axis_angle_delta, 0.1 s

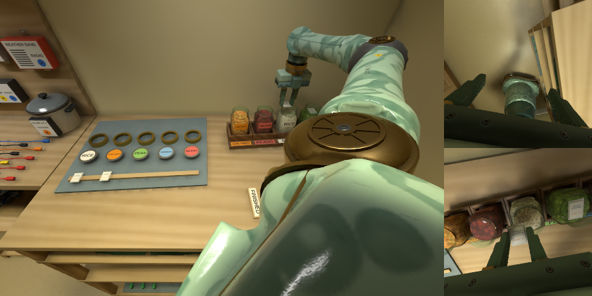R 210 -769 175, -1 1 -100, -82 -58 0, 30. L 570 149 186, -3 0 -100, 0 -100 0, 110. Base. Head -59 45. Camera 87 -71 581, 36 -61 -70, -86 -51 0

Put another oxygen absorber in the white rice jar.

right position: -1.3 -1.8 0.0; rotation: 0.09 -0.01 1.00 0.5; gripper: 2.7
left position: 0.0 0.0 0.0
base: 0.0 0.0 0.0
